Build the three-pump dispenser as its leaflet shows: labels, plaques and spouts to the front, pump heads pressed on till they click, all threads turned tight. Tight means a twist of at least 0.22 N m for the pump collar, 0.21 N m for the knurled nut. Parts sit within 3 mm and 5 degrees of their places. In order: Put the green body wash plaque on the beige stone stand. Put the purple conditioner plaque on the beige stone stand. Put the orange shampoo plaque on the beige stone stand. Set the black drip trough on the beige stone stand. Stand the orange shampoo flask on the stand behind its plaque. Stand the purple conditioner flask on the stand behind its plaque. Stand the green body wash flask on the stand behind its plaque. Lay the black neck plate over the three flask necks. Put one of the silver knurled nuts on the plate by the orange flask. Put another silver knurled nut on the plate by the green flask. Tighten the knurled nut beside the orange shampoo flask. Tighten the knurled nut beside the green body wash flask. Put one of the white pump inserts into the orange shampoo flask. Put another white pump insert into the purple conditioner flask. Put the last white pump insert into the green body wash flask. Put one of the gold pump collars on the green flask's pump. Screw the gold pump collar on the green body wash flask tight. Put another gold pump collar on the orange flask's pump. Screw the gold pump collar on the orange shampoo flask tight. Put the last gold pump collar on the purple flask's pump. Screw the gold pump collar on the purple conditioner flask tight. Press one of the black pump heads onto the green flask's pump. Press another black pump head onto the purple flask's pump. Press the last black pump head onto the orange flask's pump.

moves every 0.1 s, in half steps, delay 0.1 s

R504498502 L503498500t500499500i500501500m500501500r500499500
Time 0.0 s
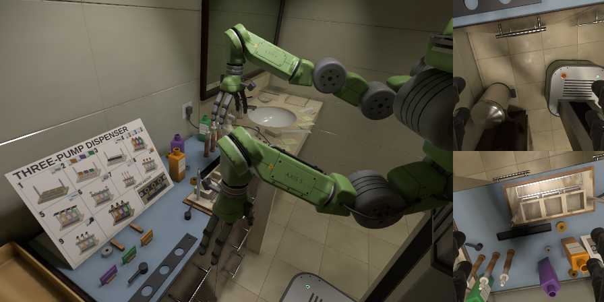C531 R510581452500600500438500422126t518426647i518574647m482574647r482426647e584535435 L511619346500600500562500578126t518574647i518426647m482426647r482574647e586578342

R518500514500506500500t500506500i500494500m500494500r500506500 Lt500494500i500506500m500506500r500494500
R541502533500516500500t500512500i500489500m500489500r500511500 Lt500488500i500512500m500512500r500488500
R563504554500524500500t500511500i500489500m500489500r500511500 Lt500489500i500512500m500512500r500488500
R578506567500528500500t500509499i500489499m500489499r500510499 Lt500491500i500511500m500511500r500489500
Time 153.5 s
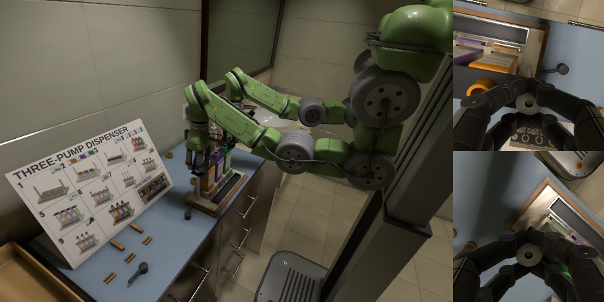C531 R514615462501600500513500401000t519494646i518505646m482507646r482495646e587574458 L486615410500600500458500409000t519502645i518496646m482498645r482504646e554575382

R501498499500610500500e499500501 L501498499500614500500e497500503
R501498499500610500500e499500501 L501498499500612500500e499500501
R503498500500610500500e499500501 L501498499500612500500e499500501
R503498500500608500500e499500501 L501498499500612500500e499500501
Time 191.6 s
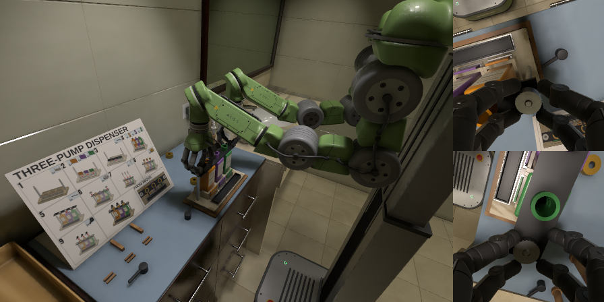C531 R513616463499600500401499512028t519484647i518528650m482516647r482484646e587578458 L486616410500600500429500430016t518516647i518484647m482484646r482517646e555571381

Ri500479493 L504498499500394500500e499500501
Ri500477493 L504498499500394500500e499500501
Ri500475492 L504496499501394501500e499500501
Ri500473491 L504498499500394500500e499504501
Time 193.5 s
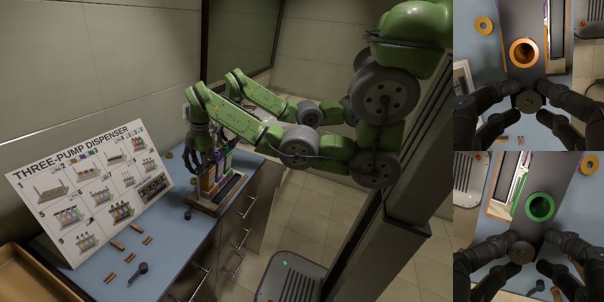C531 R513616463499600500401499513026t518482647i518524649m482516647r482484647e587578458 L486616410500600500583500443016t518516647i518484646m482484646r482517646e556571381

Rt500497498i500466481m500509500r500491499 Lt500508500i500491500m500491500r500508500
Rt500496498r500492500 Lm500492500
Rt500496499i500468483r500494500 Lt500505500
Rt500497500i500470484
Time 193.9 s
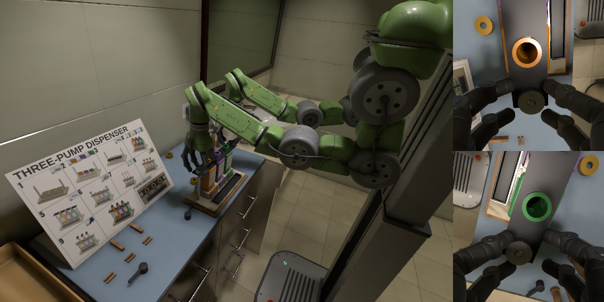C531 R512616463499600500401499513028t519477646i518522647m482523647r482477647e587578458 L486616410500600500583500443030t518523647i518477646m482477647r482523646e556571381

hold
Ri500472485
Ri500473485 Le493508504
Rt500500501i500473486e499490501
Ri500473486 Le493506504
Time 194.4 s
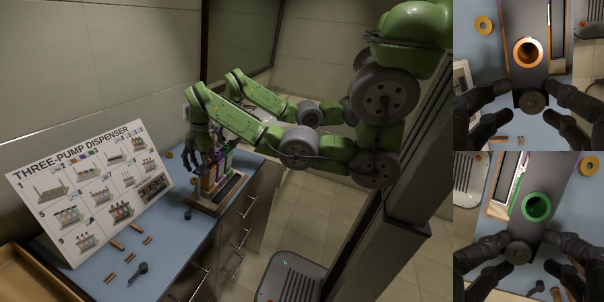C531 R512616462499600500401499513030t519475646i518522646m482525647r482475647e587578458 L486616410500600500583500444033t518524647i518476646m482476647r482524646e556571381

R513498496499498499500e500488503 L504494499
R514500503i500474487 L500498492
R514500512 L495496486
R510500520i500500501 L495500483499500501500
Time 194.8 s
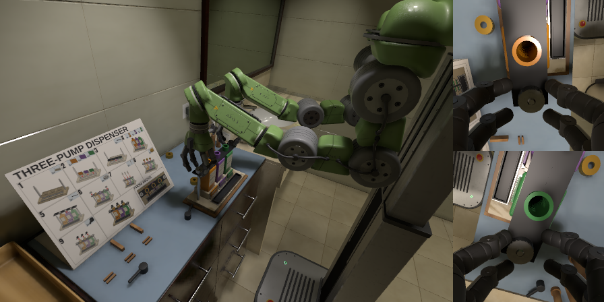C531 R513616463500600500401500512029t519476647i518521646m482525647r482475647e588576458 L486615410500600500582500443033t518524647i518475646m482476647r482524646e555572381

R507502526503500500500i500503502 L492500485
R507502526i500506503 L496500496
Ri500506503
Ri500504502
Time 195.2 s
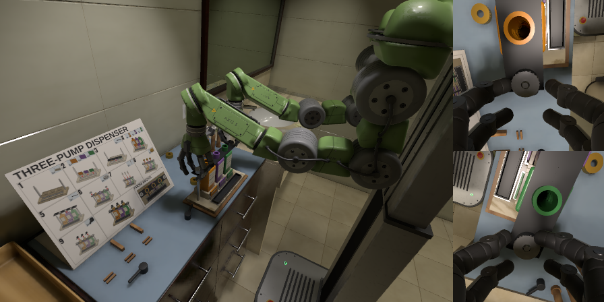C531 R514616465499600500401499511024t519475647i518516643m482525647r482475647e588576459 L484616405500600500583500444033t518524647i518475647m482476647r482524646e554572380

Ri500504502
Ri500504502
Ri500504501
R500498494i500504501 L499498496
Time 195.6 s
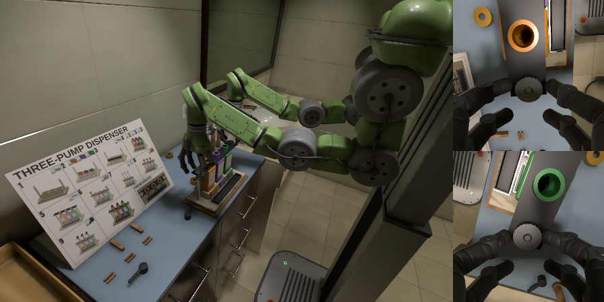C531 R515616467500600500401500512029t519475647i518521646m482525647r482475647e588576459 L484616407500600500582500443033t518524647i518475647m482476647r482524646e554572380

R500500494 L497500497
R500500497 L499500499
Ri500502500
hold
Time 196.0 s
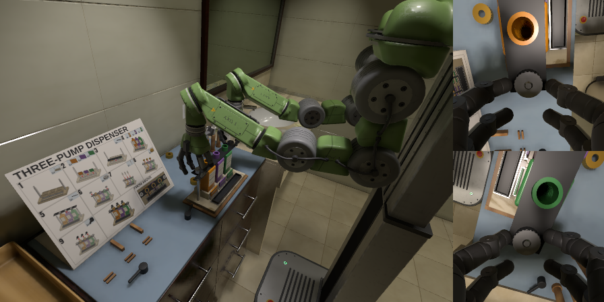C531 R514616466500600501401500512032t519475647i518523647m482525647r482475647e588576459 L483616406500600500582500443033t518524647i518475647m482476647r482524646e554572380

Ri500503501
Ri500503501
R504498504 L504500502
R507498507 L506500503
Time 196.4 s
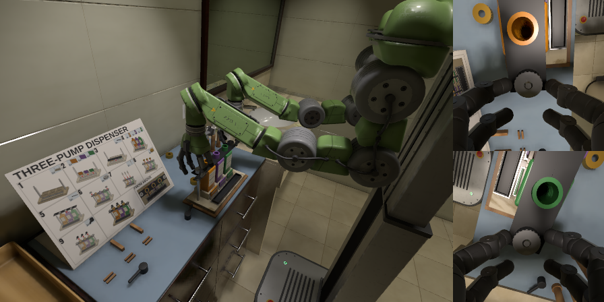C531 R514616466500600500401500512033t519475647i518524647m482525647r482475647e588576459 L483616406500600500583500443033t518524647i518475647m482476647r482524646e554572380

R505498506
Ri500500499
Ri500499500
R503498500
Ri500499500
hold
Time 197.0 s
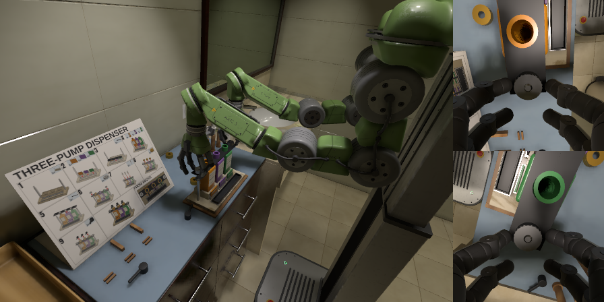C531 R515616467500600501401500512034t519475647i518525647m482525647r482475647e588576459 L483616406500600500583500444033t518524647i518475647m482476647r482524646e554572380

L503498503
R504500504 L503498506
R505500506 L503498506
hold
hold
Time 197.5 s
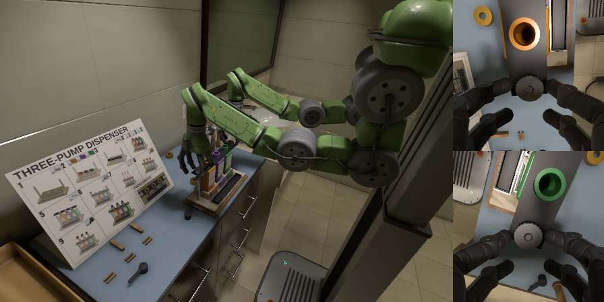C531 R515616467500600501401500512033t519475647i518525647m482525647r482475647e589576459 L483616407500600500583500444033t518524647i518475647m482476647r482524646e554572380

Rt500502500i500499500m500499500r500501500 Lt500499500i500501500m500501500r500499500
Rt500506500i500495500m500495500r500505500 Lt500495500i500505500m500505500r500495500
hold
Rt500506500i500495500m500495500r500505500 Lt500495500i500505500m500505500r500495500
Rt500500499i500498500m500495500r500505500 Lt500500499i500505500m500505500r500495500
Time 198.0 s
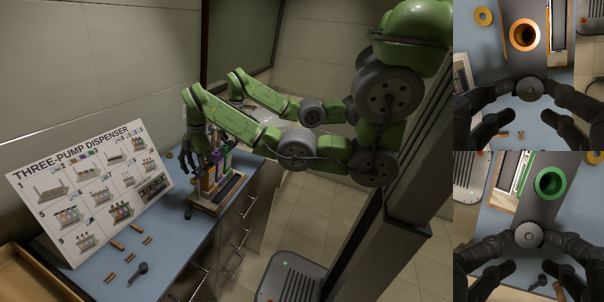C531 R515616467500600501401500512028t519478647i518522647m482522647r482478647e589576460 L483616407500600500583500444028t518522647i518477647m482478647r482522647e554572380

Rt500498500i500500499m500495500r500505500 Lt500501500i500505500m500505500r500495500
Rm500495500r500505500 Li500500499m500505500r500495500
Ri500500499m500495500r500505500 Li500499500m500505500r500495500
Ri500501500m500495500r500505500 Lm500505500r500495500
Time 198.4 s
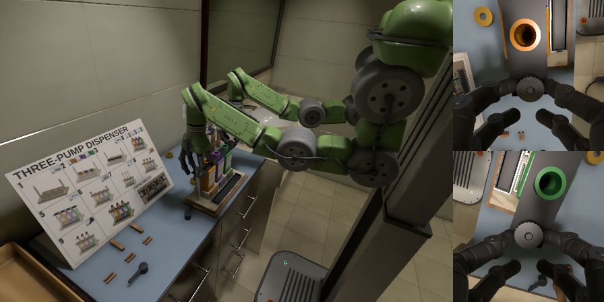C531 R515616467500600500401500512026t519480647i518521646m482516647r482484647e589576459 L483616407500600500583500444025t518522647i518481647m482484647r482516647e554572380

Rm500495500r500506500 Lm500505500r500495500
Rm500495500r500506500 Lm500505500r500495500
Rm500494500r500506500 Lm500505500r500495500
Rm500494500r500505500 Lm500505500r500495500
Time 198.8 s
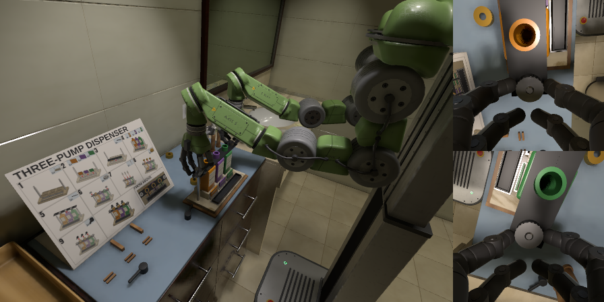C531 R515616467500600501401500512027t519480647i518522646m482510647r482491647e589576459 L484616407500600500583500444026t518522647i518479647m482490647r482510647e554572380

Rt500512496i500484495m500484492r500516492 Lt500496498i500506498m500504498r500496498
Rt500529486i500462480m500464474r500536474 Lt500478491i500530486m500527484r500473484
Rt500540474i500448461m500452453r500549452 Lt500466483i500545472m500541468r500460468
R503498500500502500500t500540473i500447459m500452451r500549450 Lt500472486i500538478m500535475r500465475
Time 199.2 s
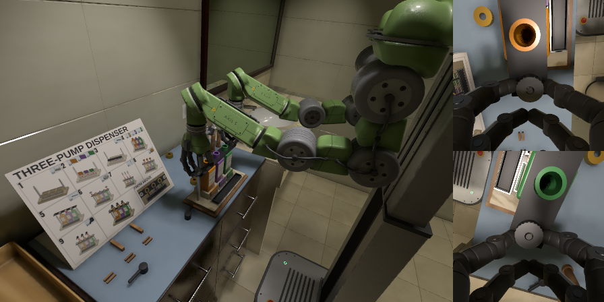C531 R515616467500600501401500512020t519483646i518519645m482505646r482495646e589576459 L483616407500600500583500444022t518520646i518482646m482494646r482506646e554572380

R503496500500512500500 L501496499500512500500t500470484i500540475m500537472r500463472
R506496500500526500500 L497496500500526500500t500467481i500544470m500541466r500459466
R507496499500536500500 L496496501500534500500t500464478i500548464m500544460r500456460
R506496497499538501500 L496496501500536500500t499461474i500551459m500547453r500453454e488512505
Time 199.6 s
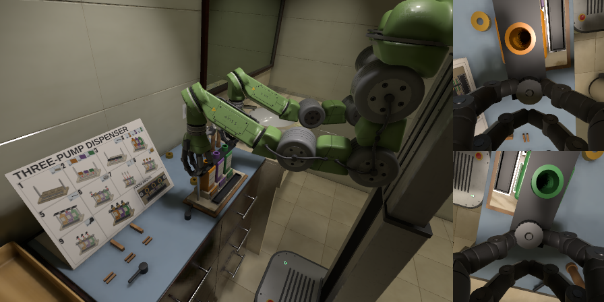C531 R515616468500600501402500521018t518484645i518519645m482504645r482496645e589577459 L484616408500600500577500436017t519518645i518484645m482495645r482505645e553572381

R502496490499526501500 L494496497500526500500m500547452r500453453
Rt500535475i500452461 L492494488500512503500t498464475i500543462m500548452r500452452
Rt500525482i500463470m500451451r500550450 Lt499474482i500538467m500547454r500452453
Rt501487507i500513507m500502501r500499501 Lt499514507i500489506m500496503r500503502
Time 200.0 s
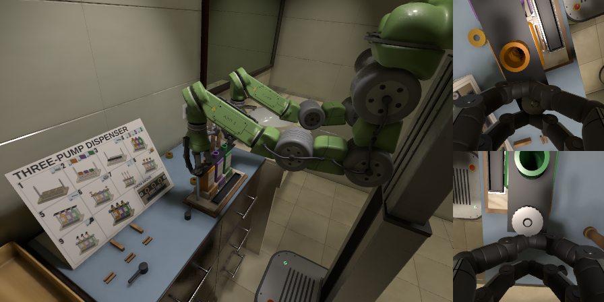C531 R517616470500600501408499539000t518498639i518504639m482504645r482496645e589579460 L484616410500600500564499423000t519504640i518497640m482497644r482504644e553574381

Rt501491507i500507507m500500501r500500501 Lt499509507m500499503r500500502
Rt501492506i500506506m500499501 Lt499508506
R498500483t501493503i500508503m500508500r500492500 Lt499511506i500492503m500491500r500508500
Rt501488502i500513502m500513500r500486500 L492502480t498520505i500491501m500486499r500513499
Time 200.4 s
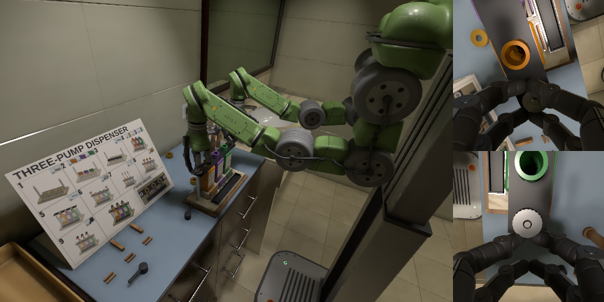C531 R517616470499600501408499539004t518490646i518510646m482507647r482493647e589579460 L484615411499600501564501423000t520504643i518489646m482494647r482507647e553574381

Rt501482501i500519501m500517500r500483500 Lt498528504i500488500m500483499r500517499
Rt501484499i500516499 Lt497531504
Rt500495499i500512499 Lt496532504i500494500m500493500r500507500
Rt500502500i500501500 Lt496525503
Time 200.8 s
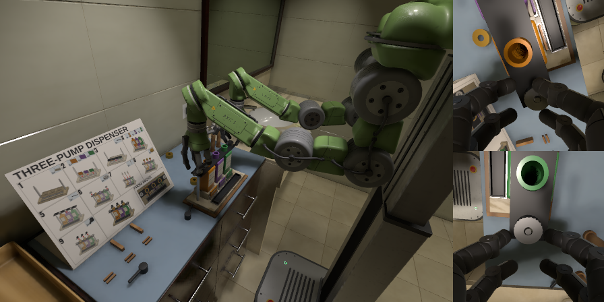C531 R516616468500600500408500539038t519472647i518526647m482522647r482478647e589578459 L483615410500600501564501423023t521517644i518478646m482478646r482522646e552574381

Rt500505500i500495500 Lt499498500
Lt501488500
Lt501486499
hold
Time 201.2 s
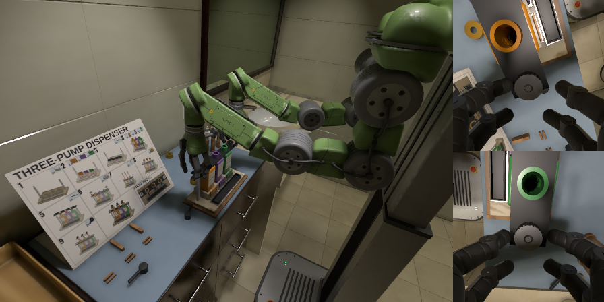C531 R516616466500600501408500538035t519475647i518526647m482524647r482475647e589579459 L482616407500600500564500423041t518532647i518476646m482476646r482524646e552574381

Lt500497500
hold
R501500499500498500500 L500500497500498500500
R500500500500486500500 L503498497500486500500
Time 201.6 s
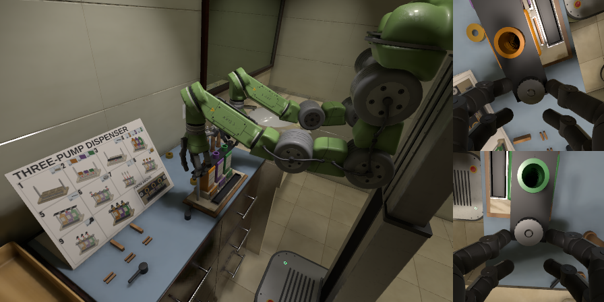C531 R516616467500600500408500539034t519475647i518525647m482524647r482475647e589579459 L483616408499600500564500423033t518525646i518476646m482476646r482524646e552574381

R499498501500474500500 L506498497500472500500
R497498503500466500500 L509498498500466500500
R497498503500464500500 L507498496500464500500
R499498501500466500500 L507498496500464500500
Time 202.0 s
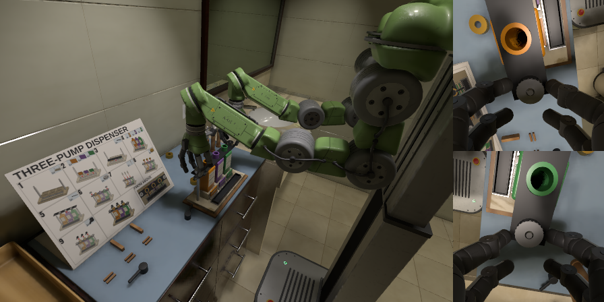C531 R515616467500600500403500522034t519475647i518525647m482524647r482475647e588578460 L483616407500600500576500435033t518525647i518476646m482476646r482524646e553573381

R497498500500466500500 L507498496500466500500
R497498500499466501500 L507500496500466500500
R497498500499466501500 L506498497500466500500
R497500500500466500500 L507498499500466500500
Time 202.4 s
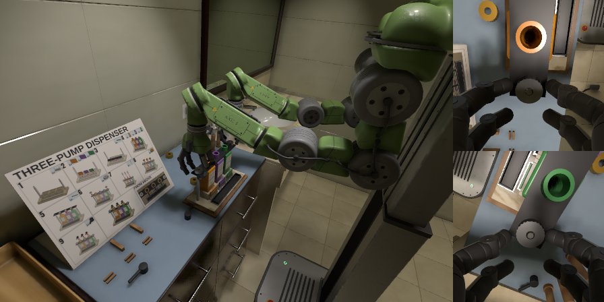C531 R514616467500600500400500497034t519475647i518525646m482524647r482475647e588576460 L484616407500600500590500457033t518525647i518476646m482476646r482524646e555572380

R499500499500466500500 L508498500500466500500
R499498499501466501500e504468499 L508500500500466500500e500514500
R499498499501466501500 L509498498500466500500
R497500497500466500500 L509498498500466500500
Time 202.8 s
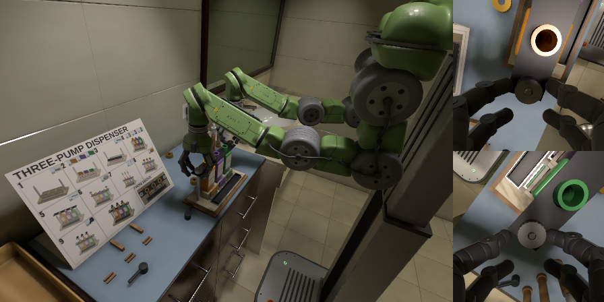C531 R513616467500600500403500474033t519475647i518525646m482524647r482475647e588573460 L485616406500600500598500479033t518525647i518476646m482476646r482524646e556572380

R497500497500466500500 L508500500500466500500e503504500
R497498497500466500500 L507498502500466500500
R499498499500468500500i500499500 L507498502500468500500e503502500
R501498499500480500500 L506498500500480500500
